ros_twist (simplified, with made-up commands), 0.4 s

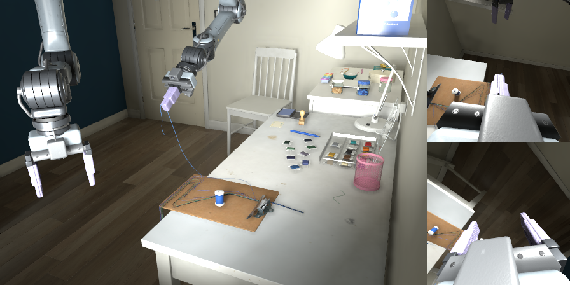R 447 -294 239, 0 0 -100, 0 -100 0, 94. L 174 19 293, 52 -67 -53, -79 -61 0, 0. Base. Camera 1200 -269 611, -85 36 -39, 41 91 -4

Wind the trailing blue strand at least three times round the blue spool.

right_twist: {linear: {x: 0.000, y: 0.000, z: 0.000}, angular: {x: 0.00, y: 0.00, z: 0.00}}
right_gripper: {position: 0.094}
left_twist: {linear: {x: 0.173, y: -0.152, z: 0.069}, angular: {x: -0.05, y: -0.05, z: 0.01}}
left_gripper: {position: 0.000}
cmd_vel: {linear: {x: 0.000, y: 0.000}, angular: {z: 0.000}}
